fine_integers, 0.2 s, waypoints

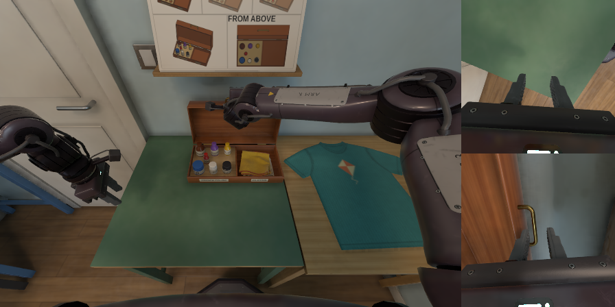R 745 -18 1072, 95 0 -31, 31 0 95, 28. L 397 357 944, 5 -13 -99, -94 -35 0, 40. Base. Head 0 48. Camera 134 2 1432, 67 0 -75, 0 -100 0
74494,-1811,107162,14385,14396,10447,2794,39672,35687,94423,25081,-17483,1753,3965,0,0,0,-2,8379

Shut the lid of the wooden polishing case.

76626,-1759,106414,14388,14415,10452,2794,39697,35727,94367,25073,-17480,1748,3965,1,-10,-3,1,8375
